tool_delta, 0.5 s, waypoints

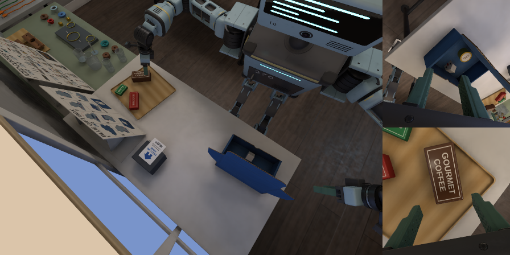R -270 811 729, -19 98 -1, -11 -1 99, 76. L 439 653 52, -37 90 23, -93 -37 -7, 40. Base. Camera 915, -1 92 40, 100 1 0

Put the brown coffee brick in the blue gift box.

R529503575499500503500 L500500500500500500500 B500500500
